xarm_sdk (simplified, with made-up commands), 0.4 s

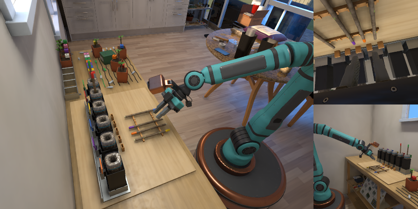R 616 41 900, 67 24 -70, -35 94 -1, 26. Camera 696 626 1490, -9 -74 -67, -100 5 8
arm.set_servo_cartesian([615.9, 41.0, 900.4, -179.2, 45.3, -159.1])
arm.set_gripper_position(199)

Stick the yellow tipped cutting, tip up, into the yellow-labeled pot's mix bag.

arm.set_servo_cartesian([570.6, 59.9, 855.3, -180.3, 35.2, -159.8])
